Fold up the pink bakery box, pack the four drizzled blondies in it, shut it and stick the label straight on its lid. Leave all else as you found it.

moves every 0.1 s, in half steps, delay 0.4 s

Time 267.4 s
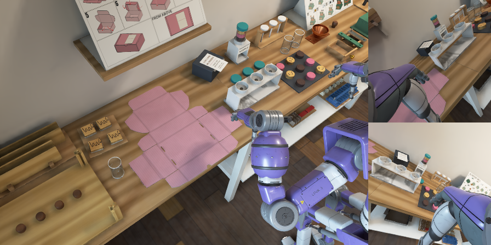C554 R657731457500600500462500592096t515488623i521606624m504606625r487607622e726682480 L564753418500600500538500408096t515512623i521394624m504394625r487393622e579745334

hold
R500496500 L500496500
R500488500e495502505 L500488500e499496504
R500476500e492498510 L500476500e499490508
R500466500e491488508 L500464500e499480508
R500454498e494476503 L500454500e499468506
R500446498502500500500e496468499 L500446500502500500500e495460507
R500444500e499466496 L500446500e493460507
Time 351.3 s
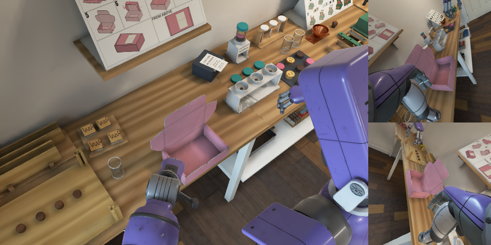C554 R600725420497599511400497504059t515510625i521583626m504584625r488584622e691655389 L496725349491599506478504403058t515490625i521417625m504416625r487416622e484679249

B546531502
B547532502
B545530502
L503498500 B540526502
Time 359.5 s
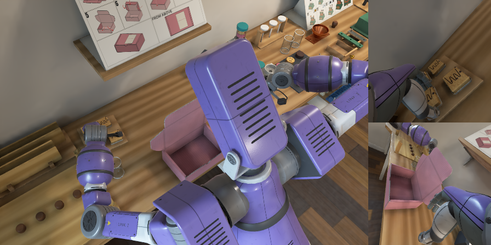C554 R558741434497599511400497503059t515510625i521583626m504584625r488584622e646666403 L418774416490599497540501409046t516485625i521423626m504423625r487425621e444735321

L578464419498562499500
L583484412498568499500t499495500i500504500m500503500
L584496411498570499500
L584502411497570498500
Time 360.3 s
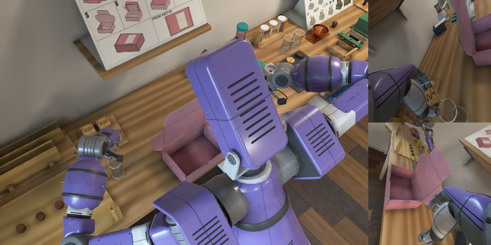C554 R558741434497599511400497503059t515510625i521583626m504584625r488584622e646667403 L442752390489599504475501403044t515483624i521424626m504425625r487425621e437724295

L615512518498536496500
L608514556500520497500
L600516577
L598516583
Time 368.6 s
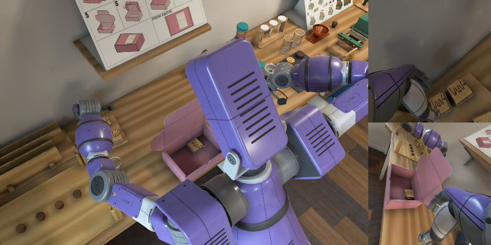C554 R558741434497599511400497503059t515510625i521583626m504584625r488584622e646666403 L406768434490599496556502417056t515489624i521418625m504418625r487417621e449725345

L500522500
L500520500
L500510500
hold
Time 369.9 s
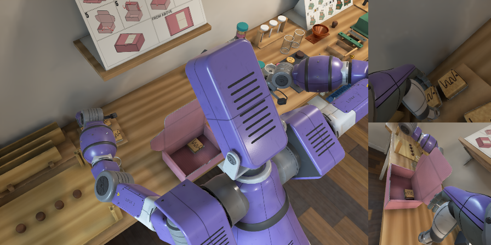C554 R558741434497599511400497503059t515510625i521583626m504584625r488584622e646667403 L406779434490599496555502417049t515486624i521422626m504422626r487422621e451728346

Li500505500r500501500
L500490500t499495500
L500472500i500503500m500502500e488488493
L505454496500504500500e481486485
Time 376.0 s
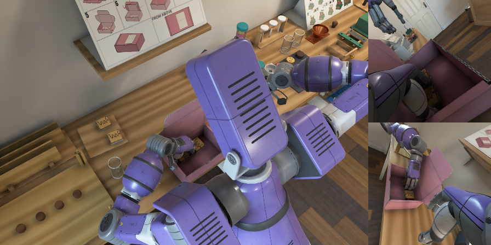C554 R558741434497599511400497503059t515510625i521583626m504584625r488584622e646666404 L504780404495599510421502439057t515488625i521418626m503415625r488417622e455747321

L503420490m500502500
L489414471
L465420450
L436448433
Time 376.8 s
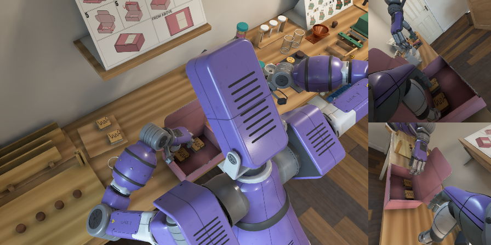C554 R558741434497599511400497503059t515510625i521583626m504584625r488584622e646666404 L501757398495599510421502439055t515488625i521418626m504418625r488418622e448739322

L392496450497484500500
L395500502497468500500
L400502554499450502500
L416504592500440500500
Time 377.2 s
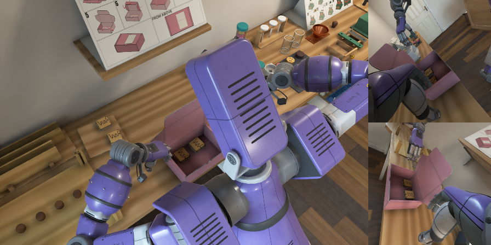C554 R558741434497599511400497503059t515510625i521583626m504584625r488584622e646666404 L478753378494599510422502438055t515488625i521418626m504418625r488418622e439729298

L428506609502438501500
L438508614500440503500
L438506616500438503500
L437506621502436501500
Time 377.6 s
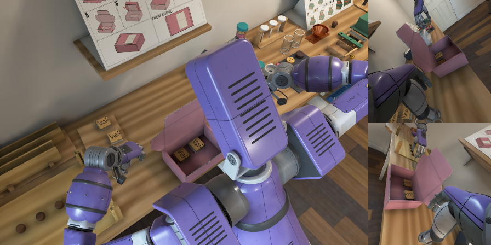C554 R558741434497599511400497503059t515510625i521583626m504584625r488584622e646666404 L457753381492599507442501419055t515488625i521418626m504418625r488418622e438723288

L437506621503436502500
L438506619503438502500
L440508613503440502500
L443524610502440504500
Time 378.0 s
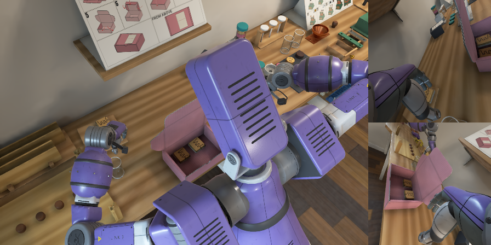C554 R558741434497599511400497503059t515510625i521583626m504584625r488584622e646666404 L442754405490599502483500401055t515488625i521418626m504418625r488418622e439729307

L449540602502442504500
L462546579502454504500
L476542554502468504500
L488526529502482504500
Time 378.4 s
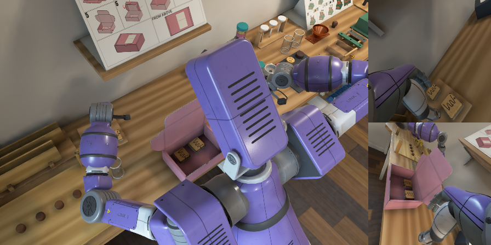C554 R558741434497599511400497503059t515510625i521583626m504584625r488584622e646666404 L429757429490600498528501404055t515488625i521418626m504418625r488418622e444729331

hold
hold
hold
L503500502500500500500
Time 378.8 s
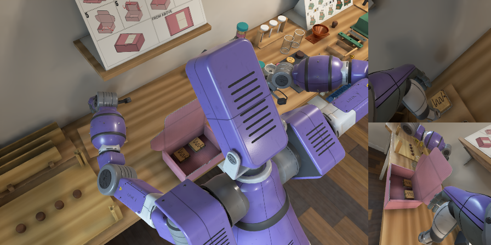C554 R558741434497599511400497503059t515510625i521583626m504584625r488584622e646666404 L421766443491599495555501417055t515488625i521418626m504418625r488418622e453726350

hold
L500512503t500502500i500497500m500498500r500498500
L499534502
L500544500500498500500r500498500
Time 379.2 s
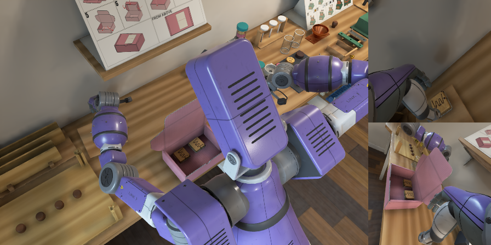C554 R558741434497599511400497503059t515510625i521583626m504584625r488584622e646666404 L421766443490599496556502417055t515488625i521418626m504418625r488418622e454726352

L500536500
L500526500
L500522500
L500522500
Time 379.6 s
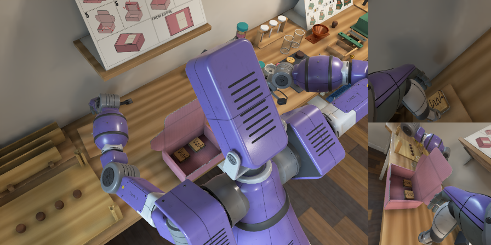C554 R558741434497599511400497503059t515510625i521583626m504584625r488584622e646666404 L421771444490599495556502417059t515490625i521416626m504416625r488416622e455726352

L500520500
L500516500
hold
hold
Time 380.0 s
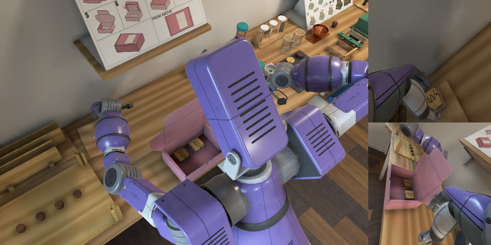C554 R558741434497599511400497503059t515510625i521583626m504584625r488584622e646666404 L421777444490599496557502418059t515490625i521416626m504416625r488416622e457728352

hold
Lt500495500i500505500m500506500r500506500
Lt500490500i500511500m500511500r500511500
Lt500489500i500512500m500512500r500512500
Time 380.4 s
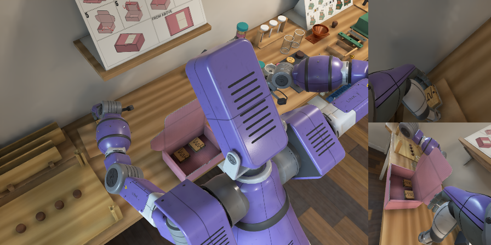C554 R558741434497599511400497503059t515510625i521583626m504584625r488584622e646666404 L421779444490599496557502418059t515490625i521416626m504416625r488416622e458729353

Lt500500499i499500500m500499500r500504500
Lt500495499i499499499m501498499
hold
Lt500493500i500503500m500502500r500502499
Lr500502499
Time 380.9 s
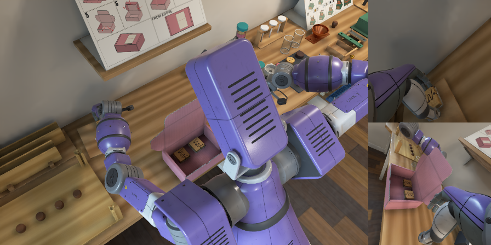C554 R558741434497599511400497503059t515510625i521583626m504584625r488584622e646666404 L421779444490599496557502418048t515487625i521424626m503424626r487424622e458729353

L500490500i500504500m500503500
L500472500t499494499e486490495
L505454494500504500500r500501500
L509444482500512500500
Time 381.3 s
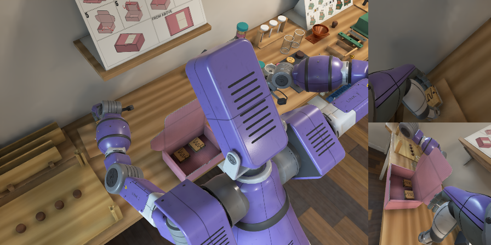C554 R558741434497599511400497503059t515510625i521583626m504584625r488584622e646666404 L421779444490599496557502418048t516485624i521422625m504422625r487424622e458729353

L520432465500522500500
L530422445498534499500
L544428423498546499500
L555448403498556499500
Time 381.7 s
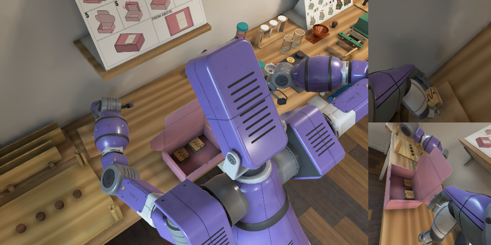C554 R558741434497599511400497503059t515510625i521583626m504584625r488584622e646667403 L421774443490599496556502417046t516484624i521423625m504423625r487424621e455728351

L560476392498560499500t500495500i500504500m500503500e460506388
L565486386498564499500
L565492386497562498500
L566496385497562498500
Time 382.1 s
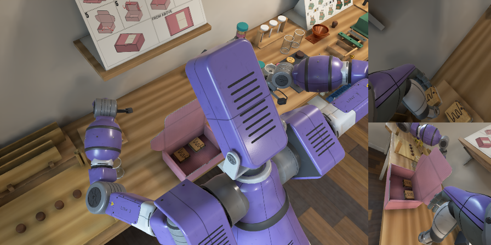C554 R558741434497599511400497503059t515510625i521583626m504584625r488584622e646667403 L429757430488599499530503405045t515483624i521423625m504423625r487424621e447729337

L564496385497562498500
L563494389497562498500
L566494392497562498500
L570496393498560499500
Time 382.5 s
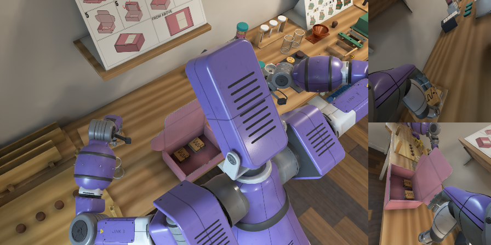C554 R558741434497599511400497503059t515510625i521583626m504584625r488584622e646666404 L442754406488599504485502401044t515483625i521424626m504424625r487424621e440730314

L583500412498556499500t501493499i500504499m500503499
L603504448497546498500
L617508489498532496500
L618512531500516497500
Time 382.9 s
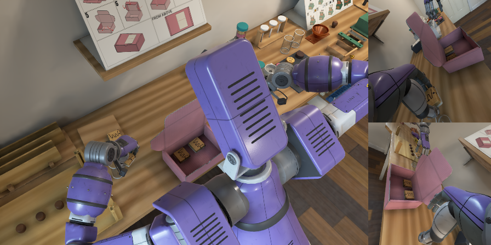C554 R558741434497599511400497503059t515510625i521583626m504584625r488584622e646667404 L457753382491599507443501418043t515483625i521424626m504425625r487425621e438725292

L614514555
L611514563
L612514564501502498500
L611514566
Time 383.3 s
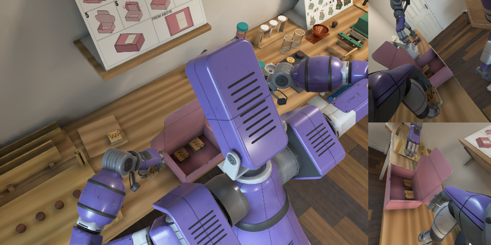C554 R558741434497599511400497503059t515510625i521583626m504584625r488584622e646666404 L476754373493599509423501437042t516482624i521425625m504425625r487425621e439725288

L609514564501500498500
L606514559
L595512553
L575510543
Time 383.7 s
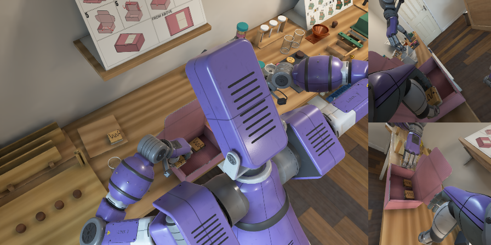C554 R558741434497599511400497503059t515510625i521583626m504584625r488584622e646666404 L503758388494599509421501439042t516482624i521425625m504425625r487425621e445738312

L546506528
L521504512
hold
L498500499501500498500
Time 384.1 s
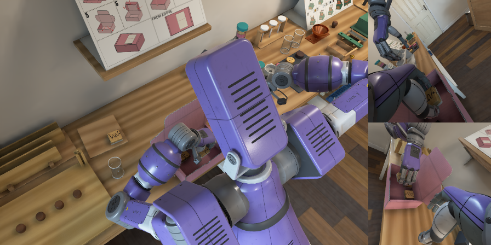C554 R558741434497599511400497503059t515510625i521583626m504584625r488584622e646666404 L524760400494599509421501439042t516482624i521425625m504425625r487425621e459745334

hold
L499514502
L496538505
L494552505
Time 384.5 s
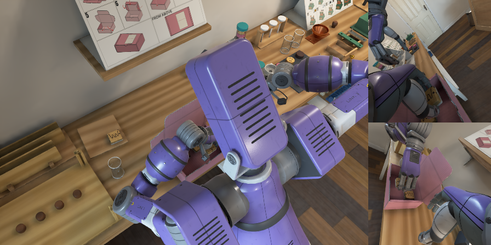C554 R558741434497599511400497503059t515510625i521583626m504584625r488584622e646666404 L529761402495599509421502438042t516482624i521425625m504425625r487425621e463746339

L495552504
L498548503
L499544502
L500534500
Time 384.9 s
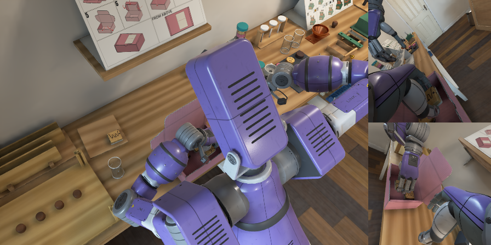C554 R558741434497599511400497503059t515510625i521583626m504584625r488584622e646666404 L528766403495599509421502439042t516482624i521425625m504425625r487425621e463747337

L500524500
L500518500
L500518500
L500512500
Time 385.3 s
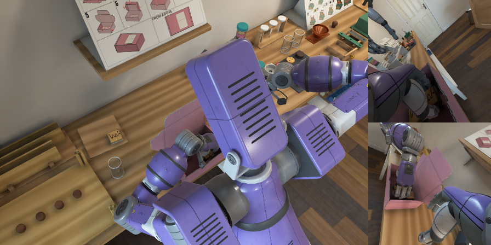C554 R558741434497599511400497503059t515510625i521583626m504584625r488584622e646666404 L528776404495599509421502438042t516482624i521425625m504425625r487425621e464750333

hold
hold
Lt499496500i500503500
Lt500499500i500501500m500501500
